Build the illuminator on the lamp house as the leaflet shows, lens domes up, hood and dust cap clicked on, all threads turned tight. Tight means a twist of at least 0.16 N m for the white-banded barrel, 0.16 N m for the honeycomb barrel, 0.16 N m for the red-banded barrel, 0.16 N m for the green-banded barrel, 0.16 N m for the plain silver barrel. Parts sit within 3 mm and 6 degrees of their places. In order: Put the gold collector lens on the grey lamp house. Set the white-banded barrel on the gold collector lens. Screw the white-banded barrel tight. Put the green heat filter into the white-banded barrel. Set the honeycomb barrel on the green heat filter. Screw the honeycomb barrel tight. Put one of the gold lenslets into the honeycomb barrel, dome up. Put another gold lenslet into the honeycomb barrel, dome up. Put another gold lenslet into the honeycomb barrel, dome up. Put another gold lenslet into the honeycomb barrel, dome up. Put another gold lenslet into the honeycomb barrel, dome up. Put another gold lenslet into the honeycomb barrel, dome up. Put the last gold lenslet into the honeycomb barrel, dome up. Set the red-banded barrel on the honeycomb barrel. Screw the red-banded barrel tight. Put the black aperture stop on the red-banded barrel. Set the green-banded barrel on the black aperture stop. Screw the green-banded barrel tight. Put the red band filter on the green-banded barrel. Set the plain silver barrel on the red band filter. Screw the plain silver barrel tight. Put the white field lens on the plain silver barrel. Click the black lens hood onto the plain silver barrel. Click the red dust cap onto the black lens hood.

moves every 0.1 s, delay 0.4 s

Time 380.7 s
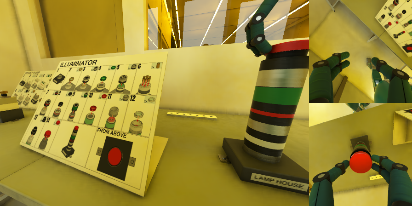C514 R556487298500600500411500545053t500464646i512534646m488534646e623448273 L396475248490597523592500540052t500535645i512466646m488466646e375444170

R499486500t500485500i500515500m500515501
R494479504
R487474508
R478478513
R472485516
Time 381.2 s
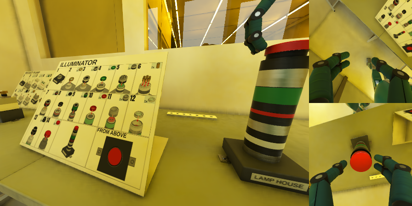C514 R556484298500600500411500545075t500453646i512546647m488546647e623447273 L396475248490597523592500540052t500535645i512466646m488466646e375444170

R477492514
R485496509
R493499504
R498500501
hold
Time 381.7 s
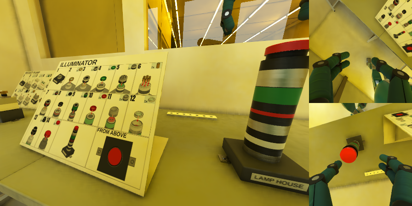C514 R545474305501600500411501545090t500446646i512553646m488553647e612440284 L396475248490597523592500540052t500535645i512466646m488466646e375444170

R500500500
hold
hold
hold
hold
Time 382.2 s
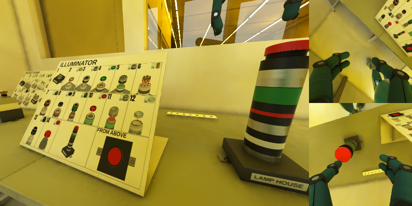C514 R543474306500600500411500545090t500446646i512553646m488553647e610439285 L396475248490597523592500540052t500535645i512466646m488466646e375444170

hold
hold
hold
hold
hold
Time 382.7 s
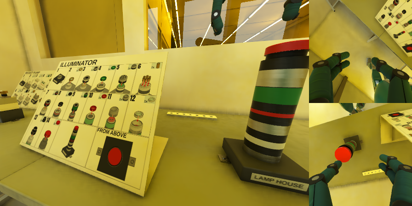C514 R543474306500600500411500545090t500446646i512553646m488553647e610439285 L396475248490597523592500540052t500535645i512466646m488466646e375444170

done
